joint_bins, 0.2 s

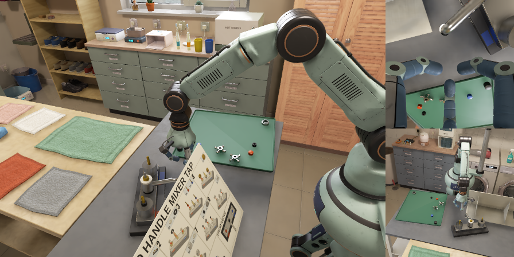R joints -10 36 86 0 53 54, 553 101 131, 0 1 -100, 73 -68 0, 25, tips 0 -20 132, 18 10 133, -18 10 133. Torso joints 312. Base. Camera 262 685 738, 32 -75 -59, -93 -36 -5

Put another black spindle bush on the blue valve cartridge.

145 117 155 129 112 125 45 128 128 128 128 128 128 128 128 128 128 128 128 128
